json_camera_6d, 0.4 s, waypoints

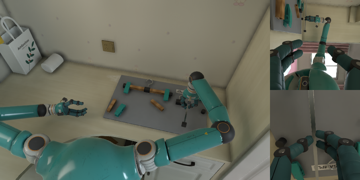R 315 97 1136, 1 66 75, -94 -24 22, 2, tips 0 -11 145, 12 8 146, -12 8 145. L -295 98 1063, 100 -8 -2, -7 -67 -74, 49, tips 0 34 146, 12 -33 147, -12 -33 147. Base. Camera 987, -1 -67 -74
{"right": {"position": [0.315, 0.097, 1.136], "rotation": [-0.327, 0.709, -0.625, -0.945, -0.238, 0.225], "gripper": 0.002, "thumb": [0.000, -0.011, 0.145], "index": [0.012, 0.008, 0.146], "middle": [-0.012, 0.008, 0.145]}, "left": {"position": [-0.295, 0.098, 1.063], "rotation": [-0.040, -0.736, 0.676, -0.069, -0.673, -0.736], "gripper": 0.049, "thumb": [0.000, 0.034, 0.146], "index": [0.012, -0.033, 0.147], "middle": [-0.012, -0.033, 0.147]}, "base": [0.000, 0.000, 0.000]}

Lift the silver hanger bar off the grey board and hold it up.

{"right": {"position": [0.159, 0.089, 1.106], "rotation": [-0.688, 0.558, -0.463, -0.724, -0.489, 0.486], "gripper": 0.000, "thumb": [0.000, 0.012, 0.132], "index": [0.012, -0.012, 0.136], "middle": [-0.012, -0.009, 0.137]}, "left": {"position": [-0.295, 0.098, 1.063], "rotation": [-0.040, -0.735, 0.676, -0.069, -0.673, -0.736], "gripper": 0.050, "thumb": [0.000, 0.034, 0.146], "index": [0.012, -0.033, 0.147], "middle": [-0.012, -0.033, 0.147]}, "base": [0.000, 0.000, 0.000]}
